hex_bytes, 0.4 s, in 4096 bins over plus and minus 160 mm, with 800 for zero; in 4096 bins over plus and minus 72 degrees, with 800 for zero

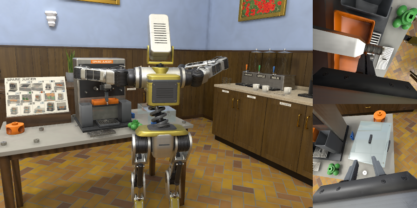R 94 278 1870, -44 76 47, 73 -1 69, 40. L -368 360 1778, 2 100 -2, 45 -3 -89, 2. Base. Camera 565, 0 21 98, 100 -2 0

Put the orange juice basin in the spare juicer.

800800800800800800A3E7FC80F81F8267FF801FFF800800800
